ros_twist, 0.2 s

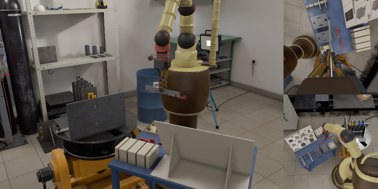R 571 -88 962, 1 1 -100, 91 -42 1, 4. Base. Camera 1953 131 1439, -91 -22 -34, -23 97 -1

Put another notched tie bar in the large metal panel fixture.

twist: {linear: {x: -0.022, y: -0.279, z: 0.063}, angular: {x: 0.00, y: 0.00, z: -0.14}}
gripper: {position: 0.000}
cmd_vel: {linear: {x: 0.000, y: 0.000}, angular: {z: 0.00}}
